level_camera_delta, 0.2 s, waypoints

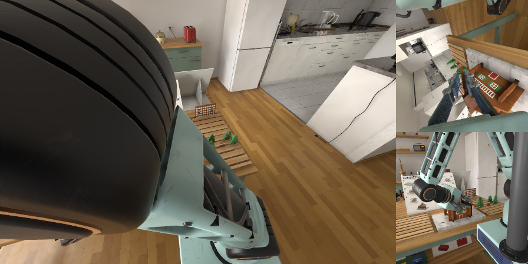R -72 462 234, 65 45 61, -46 88 -16, 17. Base. Camera 1388, 0 72 70, 100 0 0

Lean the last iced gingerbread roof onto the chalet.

R503491494487504498500 B500500500
